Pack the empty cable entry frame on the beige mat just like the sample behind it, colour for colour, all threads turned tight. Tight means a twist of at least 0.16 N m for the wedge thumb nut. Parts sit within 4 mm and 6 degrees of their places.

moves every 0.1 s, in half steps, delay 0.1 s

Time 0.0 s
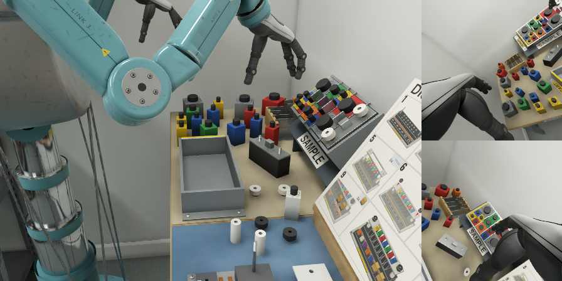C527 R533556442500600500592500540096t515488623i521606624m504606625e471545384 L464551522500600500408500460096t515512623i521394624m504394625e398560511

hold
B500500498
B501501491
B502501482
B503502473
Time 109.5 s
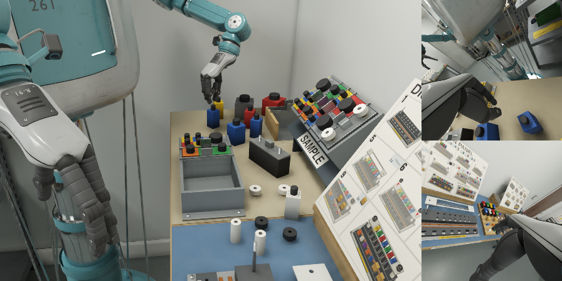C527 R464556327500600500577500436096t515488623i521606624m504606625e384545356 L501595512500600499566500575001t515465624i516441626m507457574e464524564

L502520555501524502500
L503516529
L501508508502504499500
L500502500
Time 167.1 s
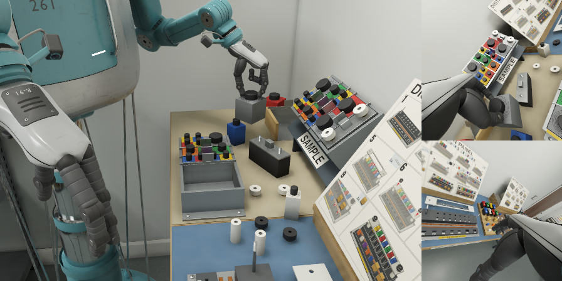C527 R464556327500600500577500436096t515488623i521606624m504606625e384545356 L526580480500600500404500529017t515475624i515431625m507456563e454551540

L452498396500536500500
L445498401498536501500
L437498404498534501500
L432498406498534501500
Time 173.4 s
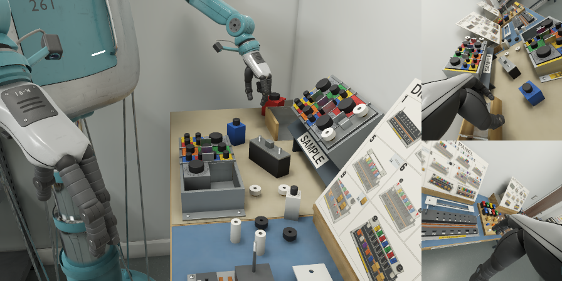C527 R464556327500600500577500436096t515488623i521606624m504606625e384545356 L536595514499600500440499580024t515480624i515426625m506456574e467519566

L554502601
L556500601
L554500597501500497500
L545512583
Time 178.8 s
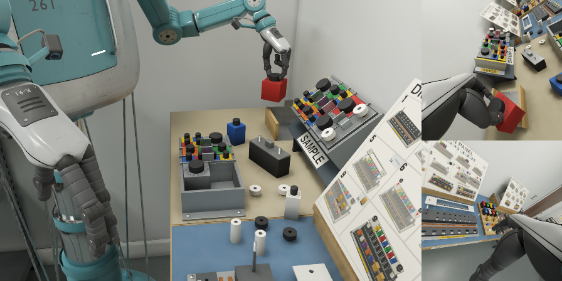C527 R464556327500600500577500436096t515488623i521606624m504606625e384545356 L548580517500600501427500568016t515474624i515430625m506456565e463550541

L471498387500480500500e481538445
L468498388498480501500
L462498390497480499500
L458500392498480501500
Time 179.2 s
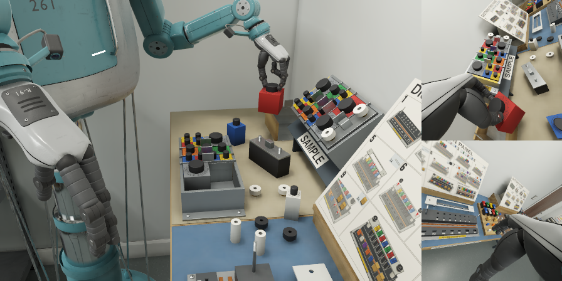C527 R464556327500600500577500436096t515488623i521606624m504606625e384545356 L541580494500600500418500557016t515474624i515430625m506455563e459557529

L455498393500480500500
L453498396500480500500e485518450
L448498398500480500500e495510470
L445498401500480500500e501506474
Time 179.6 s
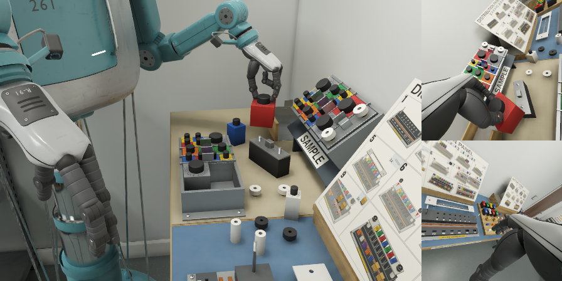C527 R464556327500600500577500436096t515488623i521606624m504606625e384545356 L533580474500600500411500545016t515474624i515430625m506455563e456561519

L441498403498480501500e511506472
L439500402498480501500e521504471
L439500402500480500500e532504462
L439498403500480500500e536502450
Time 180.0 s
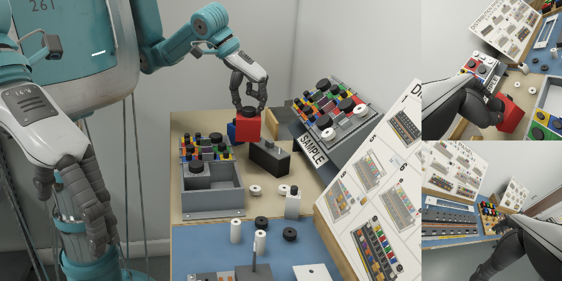C527 R464556327500600500577500436096t515488623i521606624m504606625e384545356 L519580450500600500405500530016t515474624i515430625m506455563e459563511

L437498404498480501500e540502437
L448512421498484501500e527500447
L469534452498490501500e504500473
L486538482
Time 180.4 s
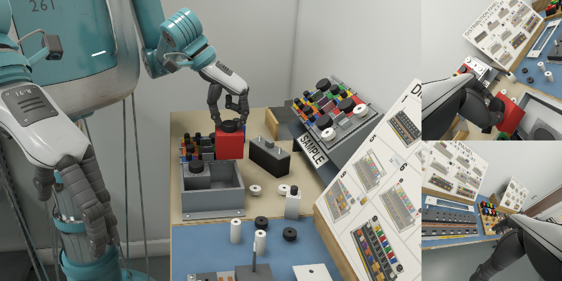C527 R464556327500600500577500436096t515488623i521606624m504606625e384545356 L508582432500600500402500517016t515474624i515430625m506455563e464563502

L494522496
hold
L500500500
hold
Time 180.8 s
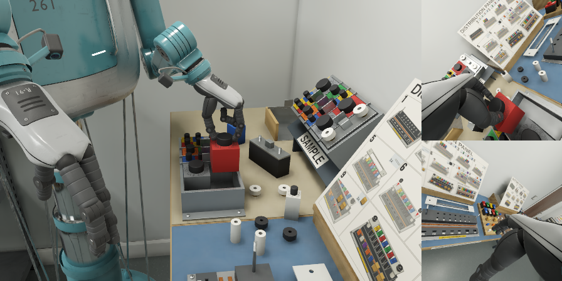C527 R464556327500600500577500436096t515488623i521606624m504606625e384545356 L507586431500600499401500517016t515474624i515430625m506455563e463563502

hold
L500498500502500499500
hold
hold
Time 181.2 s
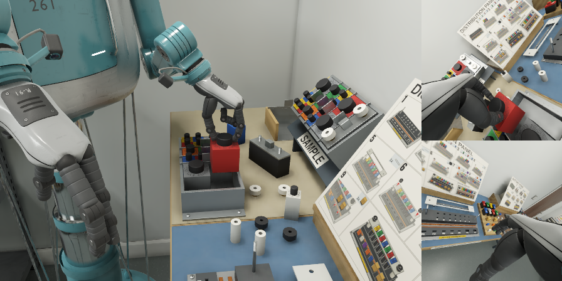C527 R464556327500600500577500436096t515488623i521606624m504606625e384545356 L507587431500600500401500517016t515474624i515430625m506455563e463563502

hold
hold
L500504504498498501500t501477493i504524492
L498510507496496501500
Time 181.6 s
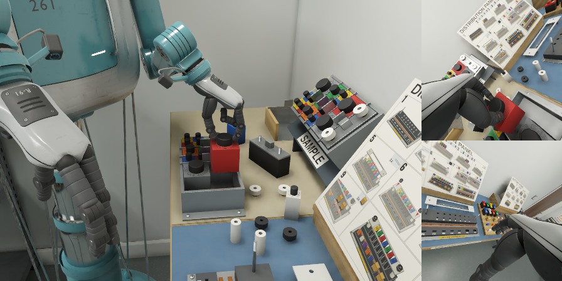C527 R464556327500600500577500436096t515488623i521606624m504606625e384545356 L507587431500600500401500517016t515474624i515430625m506455563e463563502

L497512508
L495512504
L496514501
L496516500
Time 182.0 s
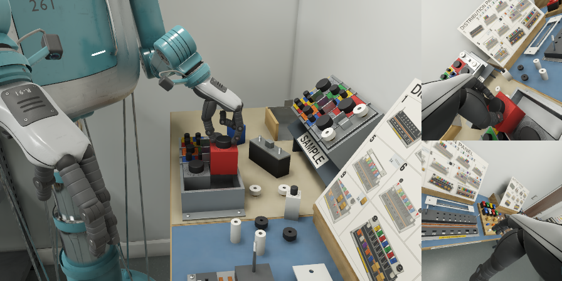C527 R464556327500600500577500436096t515488623i521606624m504606625e384545356 L506589432500600499401500515016t514474624i517430625m506455563e461563504

L496522500
L498532501
L500540500503502501500
L501542502504502500500
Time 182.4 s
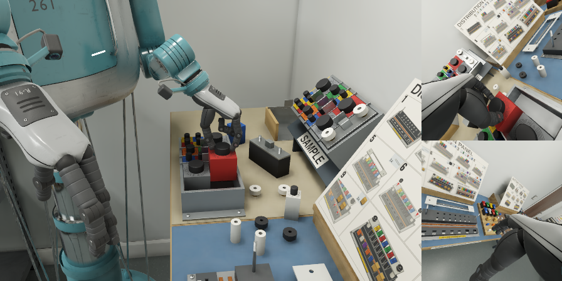C527 R464556327500600500577500436096t515488623i521606624m504606625e384545356 L506594432500600499401500515016t515474624i516430625m506455563e460563505

L501538502
L499530503
L501520502500500500500
L501514502
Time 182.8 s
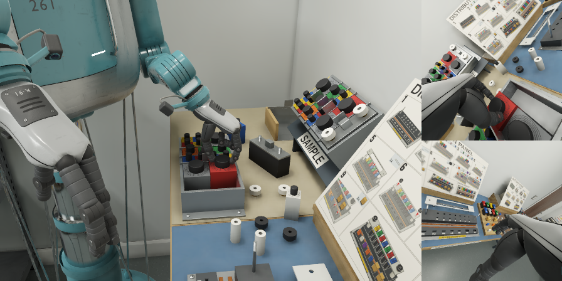C527 R464556327500600500577500436096t515488623i521606624m504606625e384545356 L506603433500600501401499515017t515474624i516430625m506455563e459563506

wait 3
L500500500t501488497i501512497
Lt500499500i500500501
Lt500501500i500499500
Lt500501500i500498500
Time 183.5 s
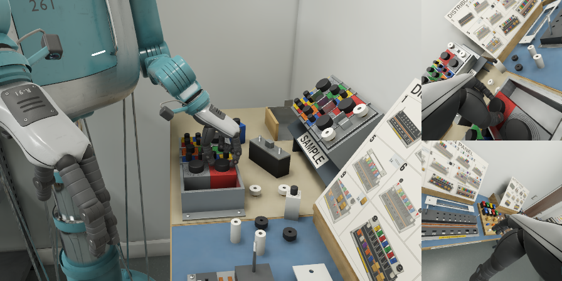C527 R464556327500600500577500436096t515488623i521606624m504606625e384545356 L506604433500600501401500515019t515476625i516429626m506455563e459563506

Lt500502500
Lt500502500i500498500
hold
Lt500502500m500500501
L501484502t500502500m500501505
L503456503i499500500m500502507e513498499
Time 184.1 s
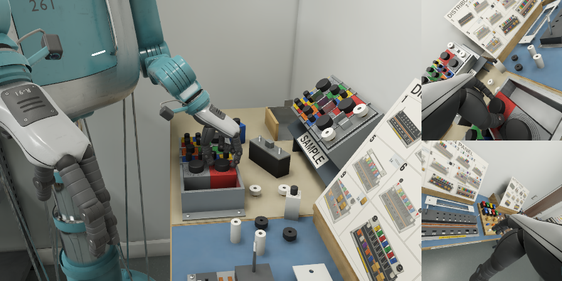C527 R464556327500600500577500436096t515488623i521606624m504606625e384545356 L506604433499600501401499515023t515479624i516427625m506455564e459563506

L510442515500492500500m500501507e513498499
L519452533500480500500m500500506e507500502
L529472549500470500500
L536488559500466500500m500500503
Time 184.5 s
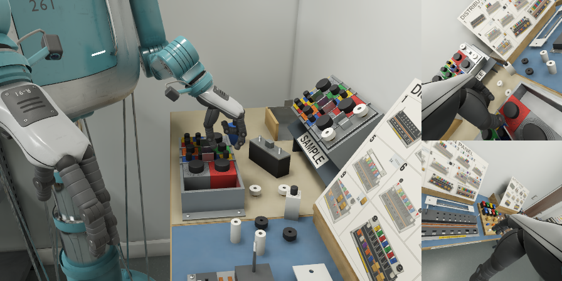C527 R464556327500600500577500436096t515488623i521606624m504606625e384545356 L510593439499600500400499503023t515480624i515427625m506457573e461563507

L538496565500464500500
L539500567502462499500
L540500566502462499500
L540502566502462499500
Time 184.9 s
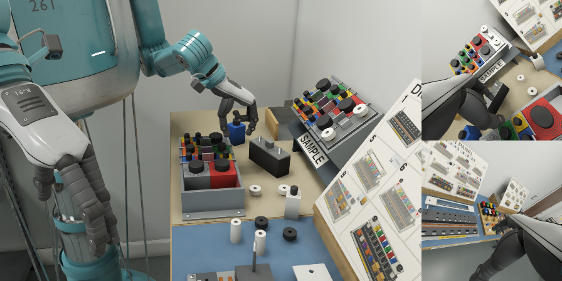C527 R464556327500600500577500436096t515488623i521606624m504606625e384545356 L518593453499600500403499476023t515480624i515427625m506457574e459563509

L540500566500462500500e505496509
L540500566500462500500e509496507
L540500566502464499500e510498505
L538500565502464499500e509500501
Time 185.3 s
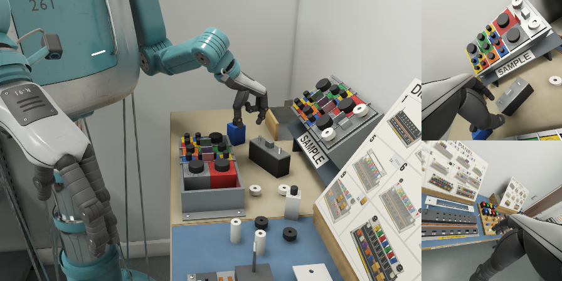C527 R464556327500600500577500436096t515488623i521606624m504606625e384545356 L525593465499600500412499453023t515480624i515427625m506457574e460562510

L540500564502462499500e513498499
L540500566500462500500
L540500566499462498500
L539500567501462497500
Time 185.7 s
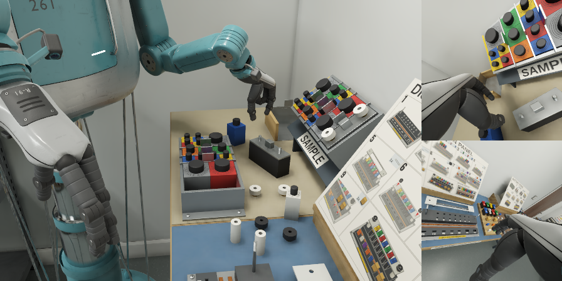C527 R464556327500600500577500436096t515488623i521606624m504606625e384545356 L535593481499600499430499429023t515480624i515427625m506457574e464562510

L540500566502464499500
L540500566502464499500
L540500566500462500500
L539500567500462500500e536492499
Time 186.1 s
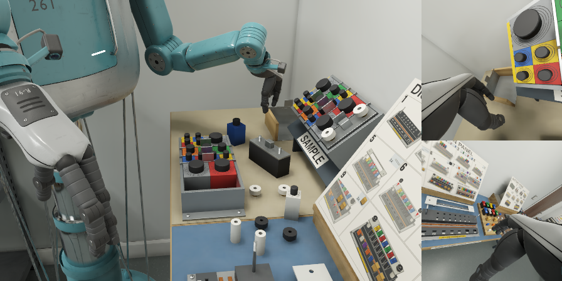C527 R464556327500600500577500436096t515488623i521606624m504606625e384545356 L543593495499600500452499412023t515480624i515427625m506457574e469561509

L540498566502464499500e541490501
L540498566502464499500e542488499
L540500566500462500500e544484496
L538500565500462500500
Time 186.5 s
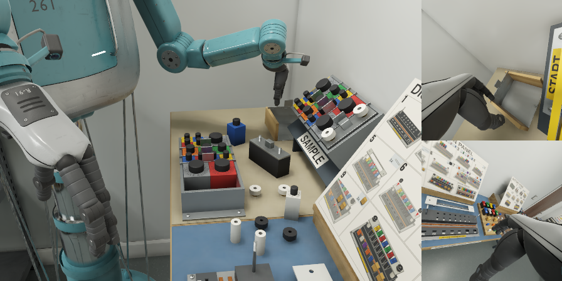C527 R464556327500600500577500436096t515488623i521606624m504606625e384545356 L552593509499600499477499403023t515480624i515427625m506457574e478558508

L539500567502464499500
L540500566502464499500
L536504559501468497500
L527516543499474498500
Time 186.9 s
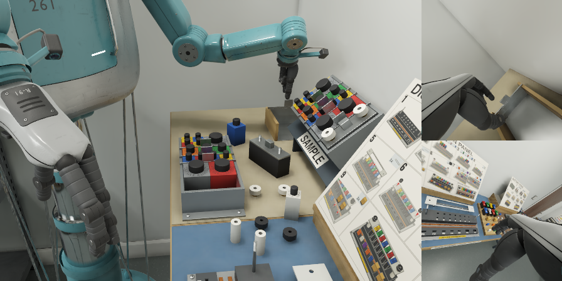C527 R464556327500600500577500436096t515488623i521606624m504606625e384545356 L560593522500600500503500400023t515480624i515427625m506457574e488553508

L516520526500484500500
L507510512
hold
hold
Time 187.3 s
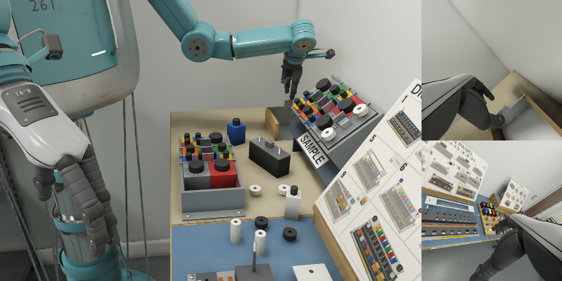C527 R464556327500600500577500436096t515488623i521606624m504606625e384545356 L562596526500600499511499401023t515480624i515427625m506457574e491552507

hold
hold
L500504500t500494500i500506500
L500508500t500488500i500511500
L500510500t500496499i500503499
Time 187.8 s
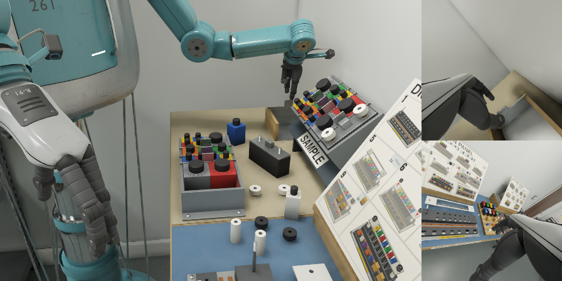C527 R464556327500600500577500436096t515488623i521606624m504606625e384545356 L562596526500600500510500401019t515478625i515429626m506457574e491552507

L500510500502500499500t501489497i501511497m500499498
L500510500t500498500i500504500m500499500
L500512500t500499501i500502501
L500520500t499501501i499500501
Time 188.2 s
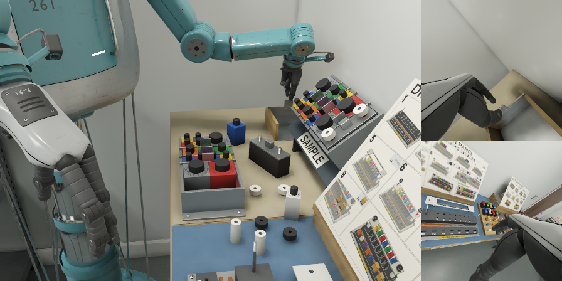C527 R464556327500600500577500436096t515488623i521606624m504606625e384545356 L562598526500600500510500401006t516469623i516438624m506456573e491552507

L500528500t500499500i500502500
L500522500t501489497i502512497m500500498
Lt500499500i500501500m500500501
Lt500492498i501507498m500500499
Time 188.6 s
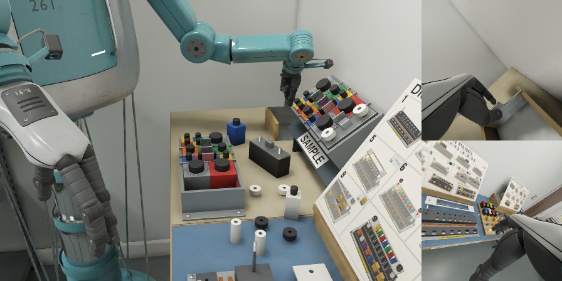C527 R464556327500600500577500436096t515488623i521606624m504606625e384545356 L562603526500600500510500401000t516465623i516444624m506456573e491552506

Lt499504502i499494502m500500501
Lt500502501i500499501
Lt500500501i500500501
Lt500496500i500504500
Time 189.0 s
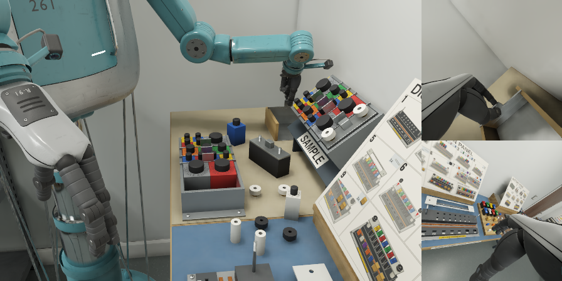C527 R464556327500600500577500436096t515488623i521606624m504606625e384545356 L562603526500600500510500401002t515466624i516441625m506456574e491552506

Li500504500
Lt500496500i500504500
Lt500496500i501504500
Li501504500
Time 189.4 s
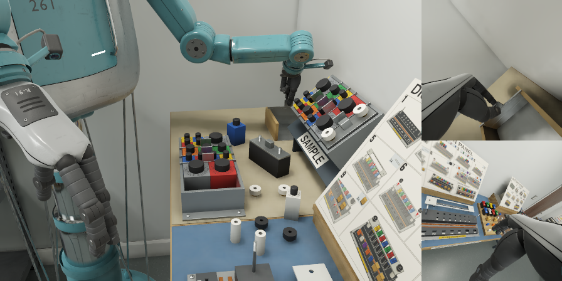C527 R464556327500600500577500436096t515488623i521606624m504606625e384545356 L562603526500600500510500401000t515462624i516446626m506456574e491552506

Lt500498499i500503499
Lt501495498i501506497m500500497
hold
L500496500t500493498i501507498m500500497
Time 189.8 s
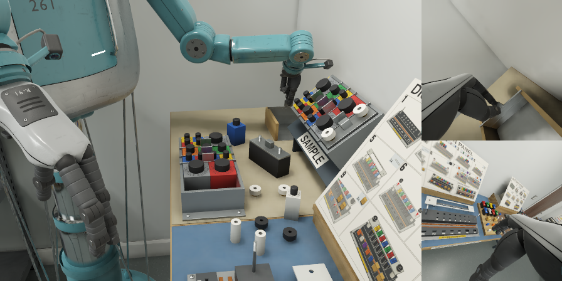C527 R464556327500600500577500436096t515488623i521606624m504606625e384545356 L562603526500600500510500401000t516461624i517447625m506456572e491552506

L500468500m500500497
L500436500m500500497
L500406500m500500497
L499396496500502500500
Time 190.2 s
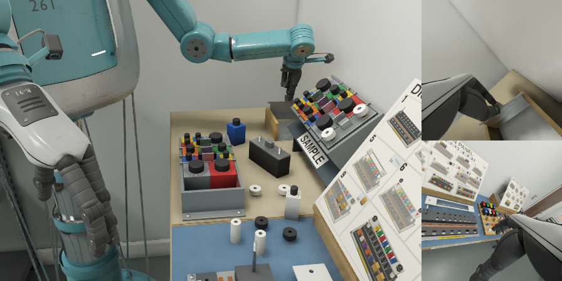C527 R464556327500600500577500436096t515488623i521606624m504606625e384545356 L562594526500600500510500401000t515461624i516447626m506456569e491552508

L493422488500512500500t501493498m500500497
L490456480500526500500e485510499
L487482477499534503500e471520486
L486492475498538501500e463524476
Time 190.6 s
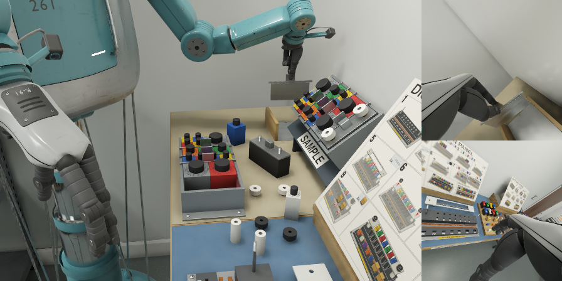C527 R464556327500600500577500436096t515488623i521606624m504606625e384545356 L561580524501600500501500400000t515461624i516447626m506456566e491552508

L485498473500540500500e459526473
L485500473502540499500e458524473
L484500474500540500500e459520488
L484500474500538500500
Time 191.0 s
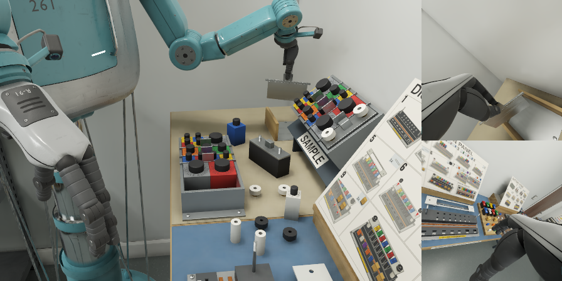C527 R464556327500600500577500436096t515488623i521606624m504606625e384545356 L557579518500600500469500405000t515461624i516447626m506456565e480558503

L485500473500538500500
L485500473500540500500
L485500473500540500500
L483500472500540500500
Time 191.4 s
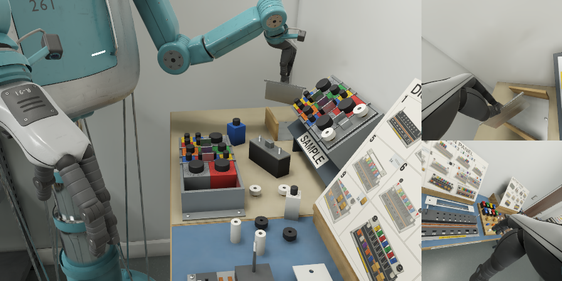C527 R464556327500600500577500436096t515488623i521606624m504606625e384545356 L554579512501600500443501418000t515461624i516447626m506456565e473560506

L483500472498540501500
L485500473498540501500
L485500473500540500500
L485500473500540500500
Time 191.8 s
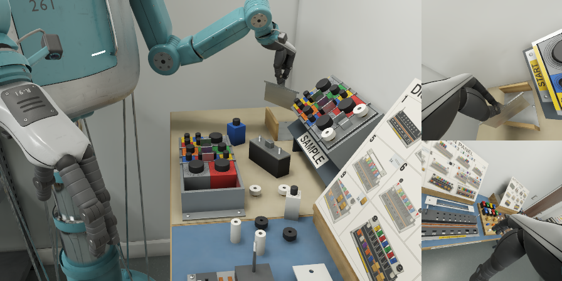C527 R464556327500600500577500436096t515488623i521606624m504606625e384545356 L551579507500600500424500435000t515461624i516447626m506456565e468561510

L485500473500538500500e478498532
L485500473498538501500
L484500474498540501500
L484498474500540500500
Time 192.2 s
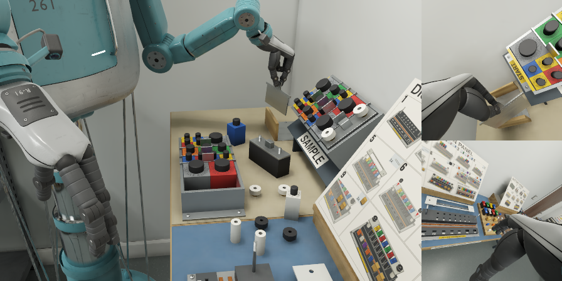C527 R464556327500600500577500436096t515488623i521606624m504606625e384545356 L548579501500600500407500462000t515461624i516447626m506456565e462561517

L484500474500540500500
L485500473498540501500
L485500473498540501500
L486498475500536500500
